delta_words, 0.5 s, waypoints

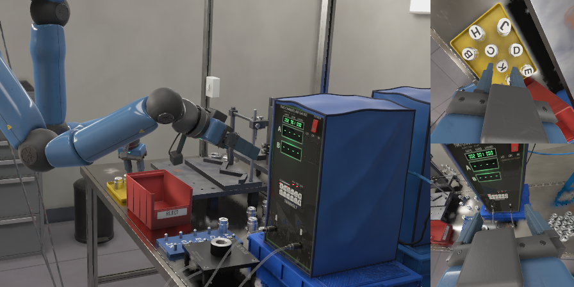R 67 309 1215, 73 49 49, 56 0 -83, 94. L -275 623 1987, 10 95 29, 95 0 -32, 39. Base. Camera 707, 1 24 97, 100 -4 0

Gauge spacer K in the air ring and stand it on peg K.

R right 0 L right 1 down 36 away 1 tipaway 0 B500500500
